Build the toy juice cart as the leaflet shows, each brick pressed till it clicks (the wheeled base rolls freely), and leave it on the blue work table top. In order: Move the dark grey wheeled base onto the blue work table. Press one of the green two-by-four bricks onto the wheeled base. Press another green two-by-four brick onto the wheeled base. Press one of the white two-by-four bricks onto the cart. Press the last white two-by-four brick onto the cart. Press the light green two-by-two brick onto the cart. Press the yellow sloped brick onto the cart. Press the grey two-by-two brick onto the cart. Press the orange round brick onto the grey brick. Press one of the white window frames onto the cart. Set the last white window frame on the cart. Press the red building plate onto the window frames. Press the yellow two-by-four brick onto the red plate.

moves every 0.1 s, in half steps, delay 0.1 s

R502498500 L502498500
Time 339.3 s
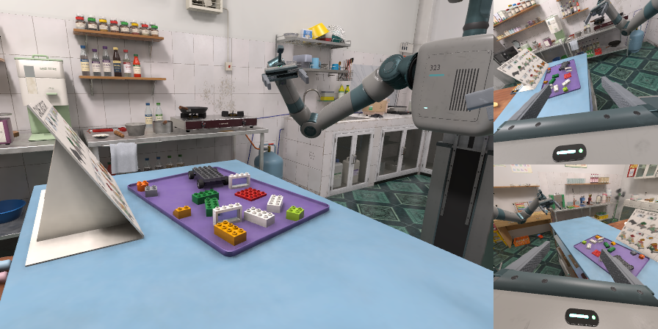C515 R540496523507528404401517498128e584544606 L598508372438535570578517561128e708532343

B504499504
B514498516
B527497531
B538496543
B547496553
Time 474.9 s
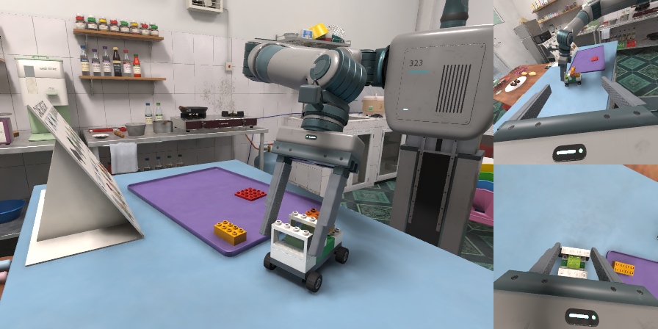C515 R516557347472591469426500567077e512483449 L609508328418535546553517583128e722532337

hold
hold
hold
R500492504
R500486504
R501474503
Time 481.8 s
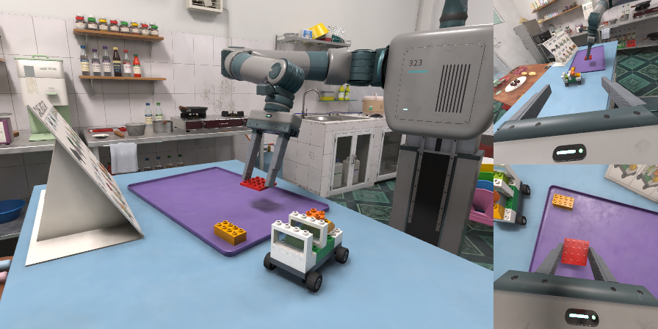C515 R508555413475593474428500569062e493480511 L609508328418535546553517583128e722531337

R526458372497498501500
R527462371
R527466371
R527472371500498500500e537486374
R527478371e544490373
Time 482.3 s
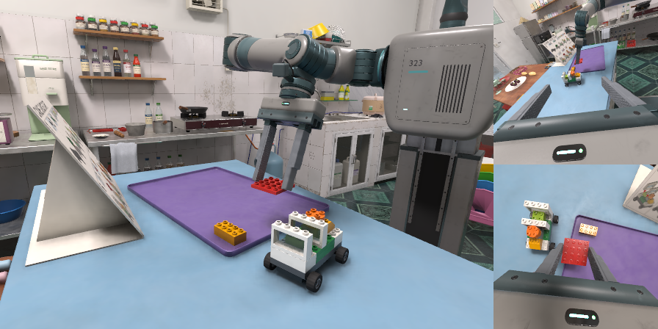C515 R514547384475593473427500568062e497475483 L609508328418535546553517583128e722531337

R527484375497498501500e547492384
R524492383497498501500e550504390
R519500401
R515506417497498501500
R510510441
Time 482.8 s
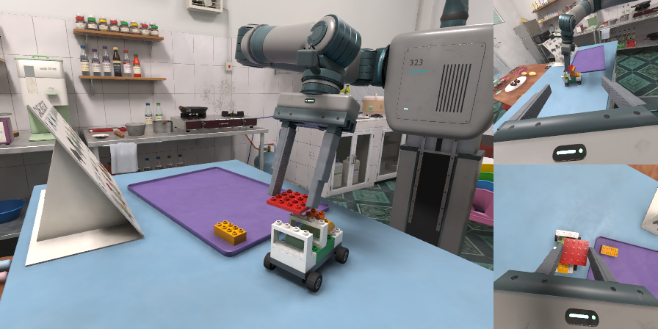C515 R519545358476593474426500567062e507473458 L609508328418535546553516583128e722531338

R507512463
R504508481
R501506494
hold
hold
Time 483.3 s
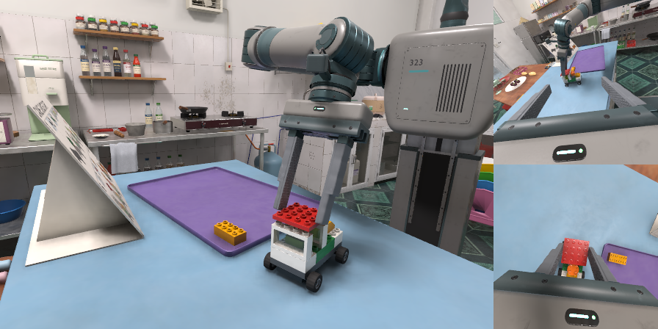C515 R521548351475593473426500567062e511476450 L609508328418535546553517583128e722531337

hold
hold
hold
R500498504
hold
R500498504
R500498504
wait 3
R501502503
R501504503
R498506503
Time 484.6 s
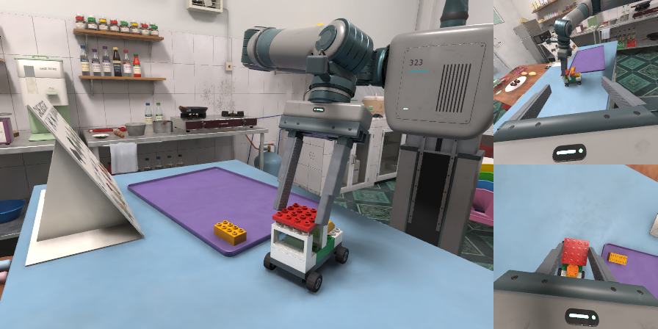C515 R520548351475593473426500567062e511476450 L609508328418535546553517583128e722531337

hold
R501502503
R504500500
R503502502
R501506503
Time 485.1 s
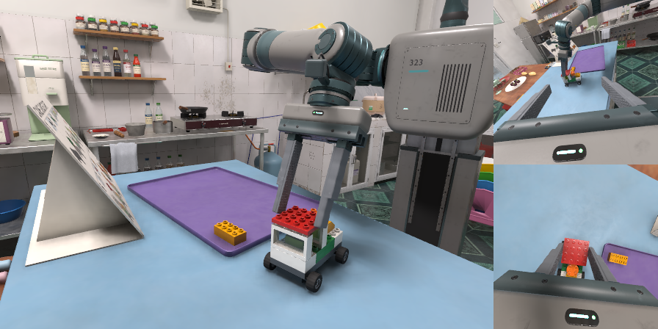C515 R520549351475593473426500567062e511477450 L609508328418535546553517583128e722531337

R499518502
R497528501501498498500
R497532501
R499530502504500497500
R501520503
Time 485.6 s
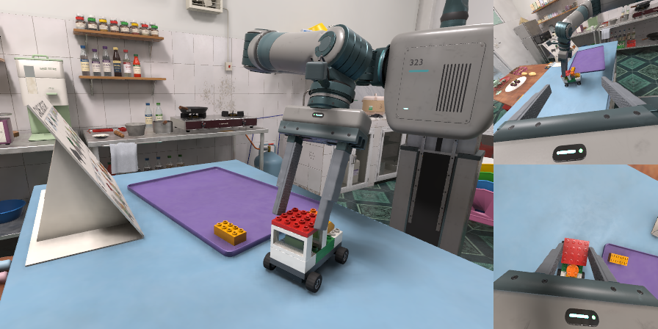C515 R520550351475593472426500567063e511478450 L609507329418535546553517583128e722531338

R503512504503500499500
R502506505
R502500505
R502500505500500500500
hold
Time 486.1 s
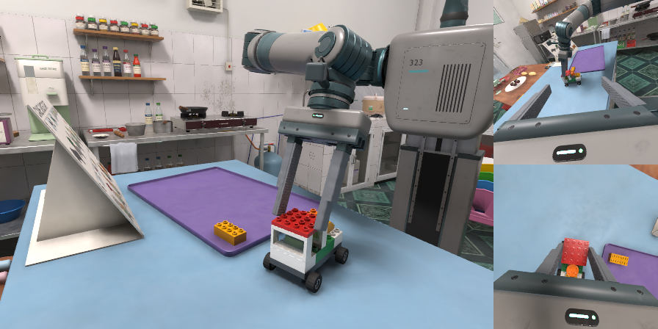C515 R520550351475593472426500567062e511478450 L609508328418535546553516583128e722531337

hold
R501498503
hold
R501498503500500500514
hold
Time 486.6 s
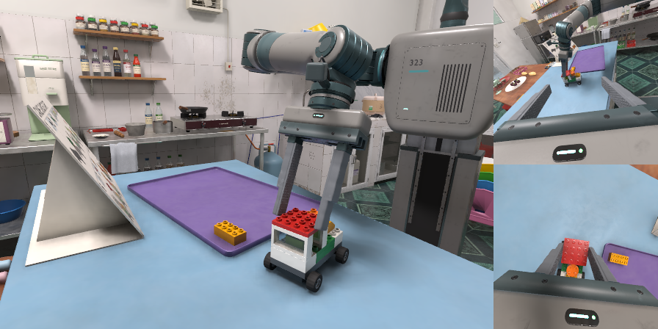C515 R520550351475593472426500567062e511477450 L609508328418535546553517583128e722531337

R501498503
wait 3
R499492502
R498486503
R497474505
R494466510
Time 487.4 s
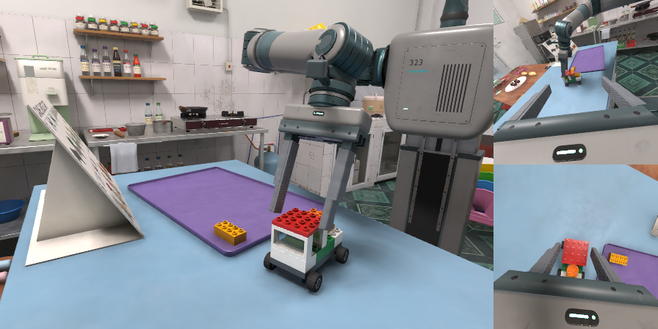C515 R520549351475593473426500567076e511477450 L609508328418535546553517583128e722531337

R484460521500502500500
R470458533499504502500
R452466549496504503500
R440480562495506504500
R426504575495508504500e460498579
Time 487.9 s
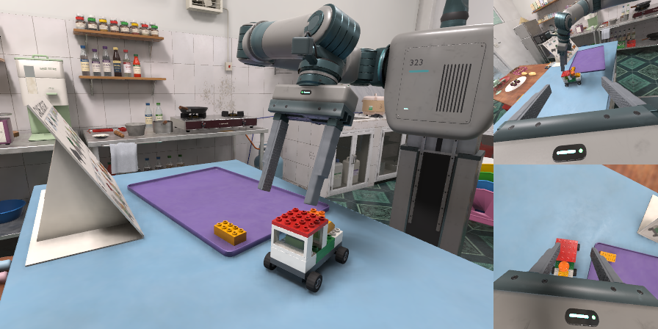C515 R514541357473592472427500568076e508473456 L609508328418535546553517583128e722531338

R419524583495508504505
R420542581495508504500
R428550574496508503500
R442552562498506503500
R454546550498504503500
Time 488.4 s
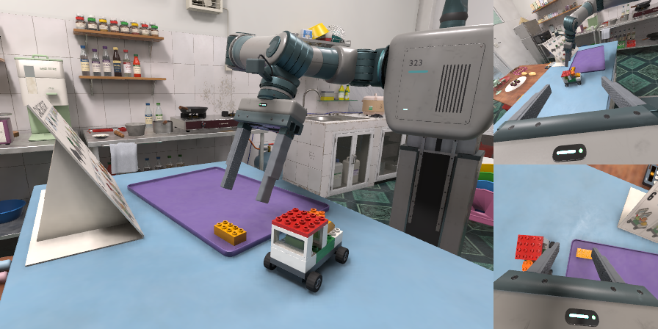C515 R497548373469590470431500573081e499475474 L609508328418535546553517583128e722531337

R469534535
R480522523499502502500
R490510513
hold
hold
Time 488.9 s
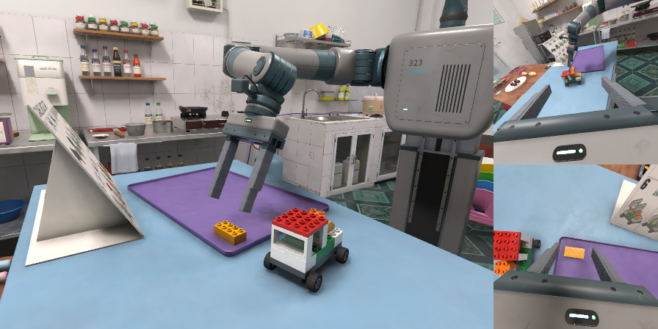C515 R492555379467590470432500574081e497480481 L609508328418535546553517583128e722531337

hold
R500506504
R500516504
R498536503498502499500
R499550502
R501556503e502532492
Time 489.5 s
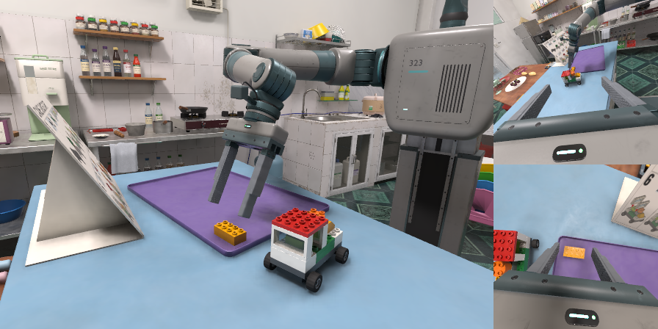C515 R492559379467590470433500574081e497482482 L609508328418535546553517583128e722531337

R501552503e503526490
R501540503
R501524503
R501510503
hold
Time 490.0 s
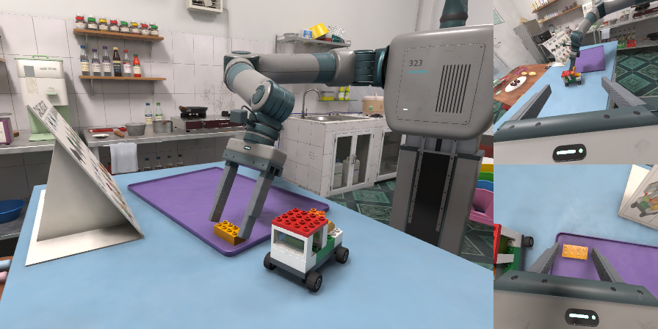C515 R491568379467590470433500574081e497487480 L609508328418535546553517583128e722531337

R501500503
R501500503500500500470
hold
hold
hold
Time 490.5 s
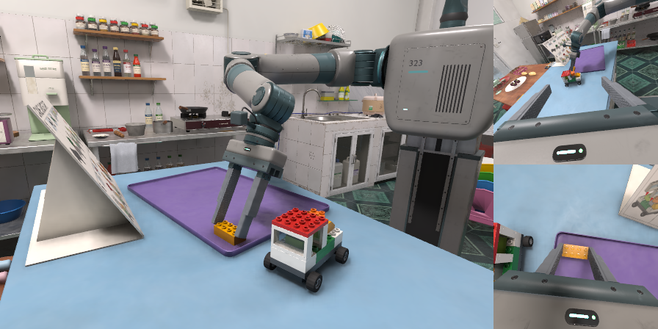C515 R492569379467590470433500574062e497487480 L609508328418535546553517583128e722531337

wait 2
R501492503
R502486501
R505470496
R512456491500498500500
R521438482
R528424474500498500500
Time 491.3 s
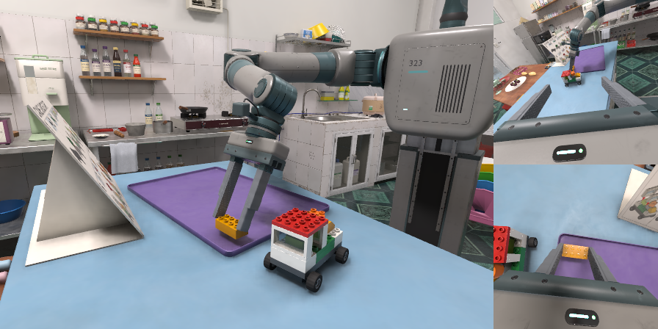C515 R493563378467590470433500574062e497485480 L609508328418535546553517583128e722531337

R541412463500496500500
R552406451e519448449
R566412440500494500500e527446435
R572426433500494500500
R573448431500492500500
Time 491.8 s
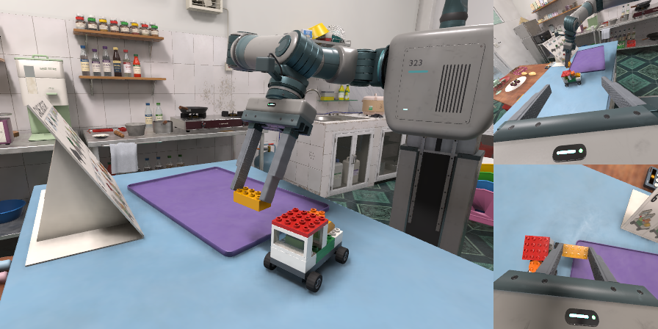C515 R504545367468590469430500572062e500475471 L609508328418535546553517583128e722531337

R572468433500492500500
R564488439
R553504450498494499500
R540514465
R526518478
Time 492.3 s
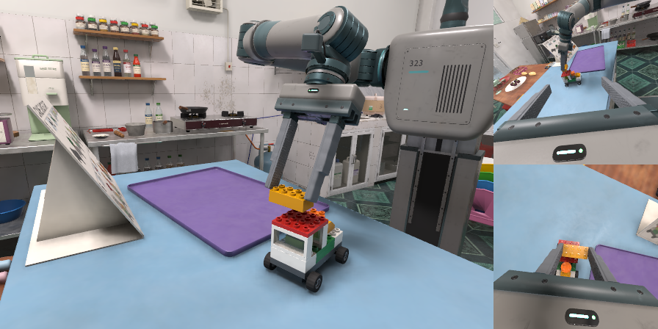C515 R518541353470590468427500568062e508472456 L609508328418535546553517583128e722531337

R515514490
R506510497
hold
R501502503
hold
